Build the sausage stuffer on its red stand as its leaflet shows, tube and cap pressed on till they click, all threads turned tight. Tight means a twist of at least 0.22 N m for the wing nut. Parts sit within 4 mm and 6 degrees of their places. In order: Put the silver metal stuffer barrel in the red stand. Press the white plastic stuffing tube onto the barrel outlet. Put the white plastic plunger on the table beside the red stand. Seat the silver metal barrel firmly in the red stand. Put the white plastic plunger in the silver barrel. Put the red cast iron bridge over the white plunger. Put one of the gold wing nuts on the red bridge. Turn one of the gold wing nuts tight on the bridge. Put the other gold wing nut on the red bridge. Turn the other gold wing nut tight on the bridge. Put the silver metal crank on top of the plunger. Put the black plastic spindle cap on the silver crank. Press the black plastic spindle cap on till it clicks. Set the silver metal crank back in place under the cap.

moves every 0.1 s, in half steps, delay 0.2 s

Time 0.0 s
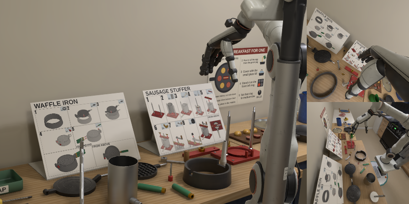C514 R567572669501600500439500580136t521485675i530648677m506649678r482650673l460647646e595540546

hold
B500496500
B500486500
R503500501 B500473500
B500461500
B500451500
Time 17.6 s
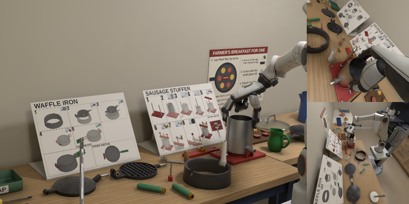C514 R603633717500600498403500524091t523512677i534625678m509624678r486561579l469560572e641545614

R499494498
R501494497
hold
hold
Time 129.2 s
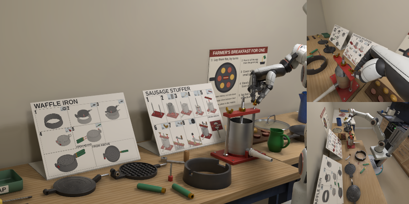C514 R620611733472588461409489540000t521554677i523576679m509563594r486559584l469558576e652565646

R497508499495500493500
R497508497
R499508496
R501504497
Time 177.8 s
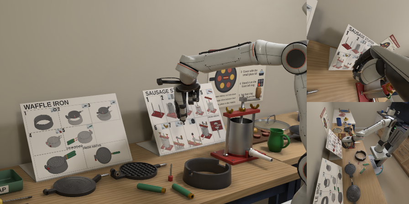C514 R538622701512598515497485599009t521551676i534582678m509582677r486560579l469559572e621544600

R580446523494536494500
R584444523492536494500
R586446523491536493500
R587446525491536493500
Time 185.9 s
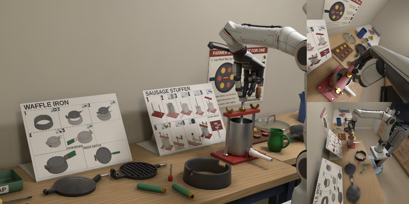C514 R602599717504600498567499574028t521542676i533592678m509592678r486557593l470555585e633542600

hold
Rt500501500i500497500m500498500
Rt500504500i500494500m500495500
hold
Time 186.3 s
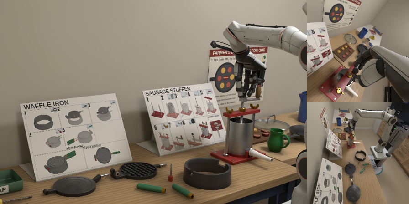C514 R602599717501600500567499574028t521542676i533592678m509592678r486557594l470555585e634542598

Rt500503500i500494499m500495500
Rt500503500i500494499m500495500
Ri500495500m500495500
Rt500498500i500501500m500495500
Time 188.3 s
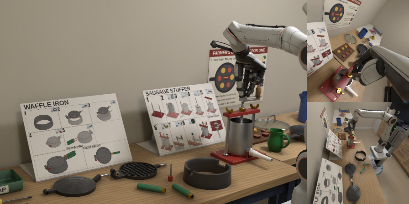C514 R602599717501600500567499574012t521547676i534582678m509580677r486559581l469559573e634542598

R501512497t503516495i499491497m499494497
R501514497t503518494i498489496m499493496
R501516497t503520494i498488496m499492497
Rt503521493
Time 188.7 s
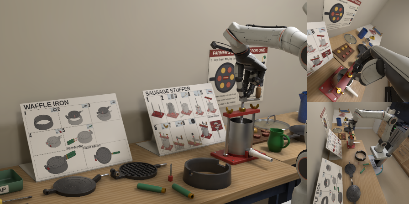C514 R603600717501600501567499574010t521548676i534581678m509579677r486561580l469560572e635541598

hold
R499510498t503522493i497489496
R499506498
R499498498
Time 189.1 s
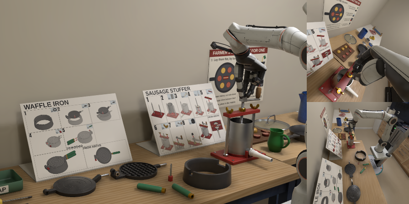C514 R603600717501600501567498574009t521548676i534580678m508578676r486561580l469560572e635541598

R501490497
R502486499
R502484499
hold
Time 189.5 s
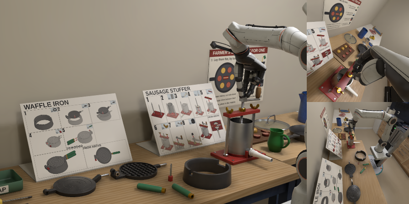C514 R602599717501600500567499574010t521549676i534582678m508579677r486561580l469560572e635542598

R501492497
R502490499
hold
Rt503520493i497487495m500492496
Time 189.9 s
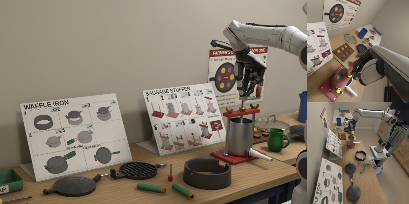C514 R602598717501600500567499574010t521549676i534582678m508579678r486561580l469560572e635542598

hold
R501496497
R501500497
R501502497
R501502497
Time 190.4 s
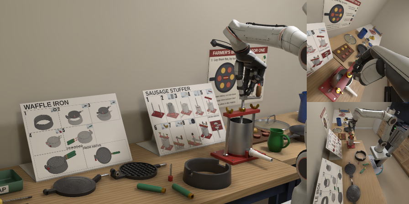C514 R603598717501600500567499574010t521549676i534582678m508579677r486561580l469560572e634541598

R501502497
hold
hold
hold
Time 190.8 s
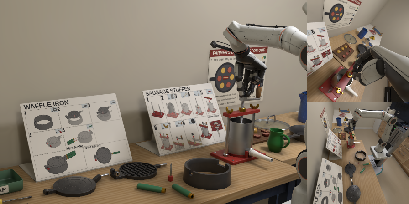C514 R602599717501600500567499574010t521549676i534582678m508579677r486561580l469560572e635541598

R502498499
R502502499t502515495i498490496m500494497
Rt501505499i499496499m500498499
R501498497t500499500i500501500m500501500
Ri500502500m500502500
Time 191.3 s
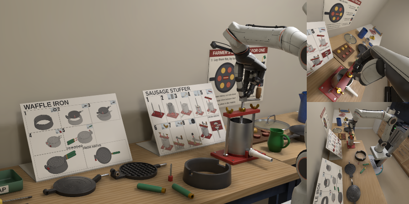C514 R603600717501600500567499574010t521548676i534581678m509578677r486561580l469560572e635541598

Rt500499500i500502500m500502500
Rt500498500i500502500m500502500
Rt500495500i500507500m500507500r500499502l500499502
Rt500492500i500508500m500511500r500498506l500500504
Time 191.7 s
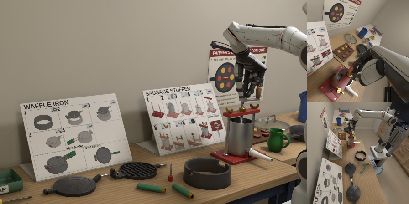C514 R602599717501600500567499574015t521546676i534584678m509581678r486561580l469560572e635541598

Rt500494500r500498505l501497507
Rt500499500r500498509l502496506
Rt500502500l501498506
Rr500499506l501499504
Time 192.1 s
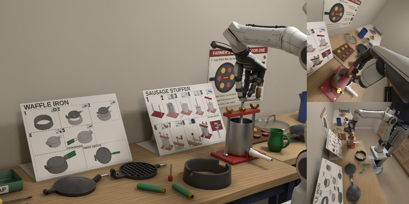C514 R602599717501600500567499574032t521538676i534592678m509592678r486558586l469557578e635541598

hold
Rr500500502l500500502
R501496497
R501490497
R502478499
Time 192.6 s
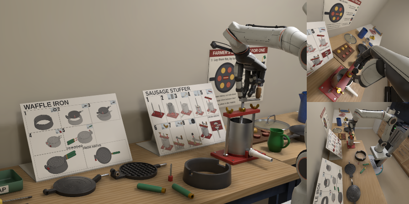C514 R602599717501600500567499574030t521540676i534592678m509592678r486557593l470555584e635541598

R501460497
R502446495
R506440481
R512440466
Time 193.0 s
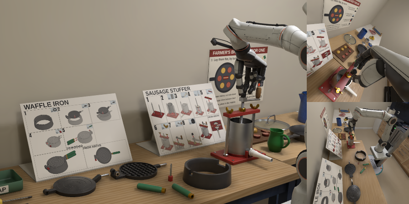C514 R603595717501600500567499574030t521540676i534592678m509592678r486557594l469556585e634541598

R519444447
R524448435
R525452432
R521456440
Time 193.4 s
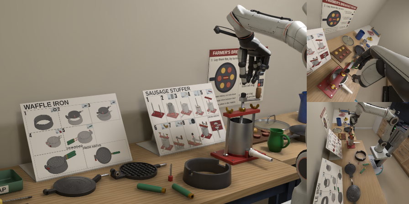C514 R605582710501600501567499574030t521540676i534592678m509592678r486557594l469556585e637541593

R516468456
R511482471
R506494487
hold
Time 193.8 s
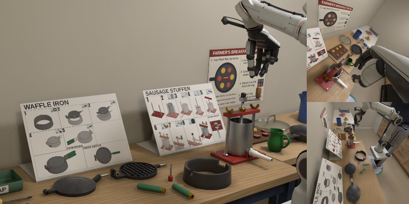C514 R609573697501600501567499574030t521540676i534592678m509592678r486557594l469556585e643540584

hold
R500500500
hold
hold
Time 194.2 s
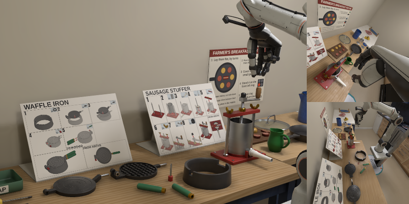C514 R610572696501600500567499574030t521541676i534592678m509592678r486557594l469556585e643540583

hold
R500500500
hold
hold
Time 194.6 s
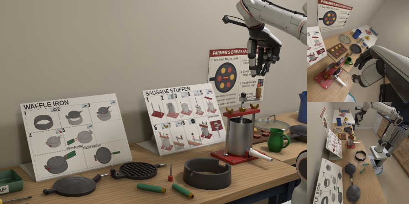C514 R610572696501600500567499574030t521541676i534592678m509592678r486557594l469556585e643540583

hold
hold
hold
hold
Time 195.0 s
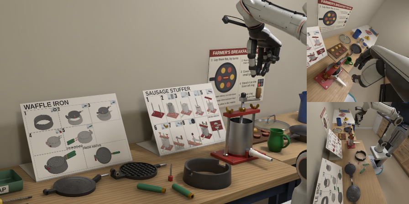C514 R609572696501600500567499574030t521541676i534592678m509592678r486557594l469556585e643540583

done
